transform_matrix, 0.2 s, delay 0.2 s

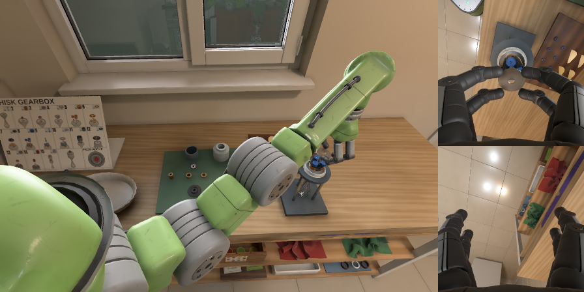R 473 -426 185, 0 0 -100, 64 77 0, 126, tips 18 -74 147, 18 74 147, -18 74 147, -18 -74 147. L 613 -42 246, 0 0 -100, 70 72 0, 23, tips 19 20 130, 18 -19 130, -18 -18 130, -18 20 131. Base. Head 28 46. Camera 106 36 706, 61 33 -72, 47 -88 0
right matrix: -0.768 0.641 0.001 0.473 0.641 0.768 0.000 -0.426 -0.001 0.000 -1.000 0.185; gripper: 0.126; thumb: 0.018 -0.074 0.147; index: 0.018 0.074 0.147; middle: -0.018 0.074 0.147; ring: -0.018 -0.074 0.147
left matrix: -0.717 0.697 0.001 0.613 0.697 0.717 0.003 -0.042 0.002 0.003 -1.000 0.246; gripper: 0.023; thumb: 0.019 0.020 0.130; index: 0.018 -0.019 0.130; middle: -0.018 -0.018 0.130; ring: -0.018 0.020 0.131
base: 0.000 0.000 0.000
head: 0.489 0.799

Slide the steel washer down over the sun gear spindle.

right matrix: -0.768 0.641 0.000 0.473 0.641 0.768 0.000 -0.426 0.000 0.000 -1.000 0.185
left matrix: -0.718 0.697 0.002 0.612 0.697 0.718 0.003 -0.040 0.001 0.003 -1.000 0.246; gripper: 0.008; thumb: 0.019 0.018 0.129; index: 0.018 -0.012 0.128; middle: -0.018 -0.013 0.128; ring: -0.018 0.013 0.128
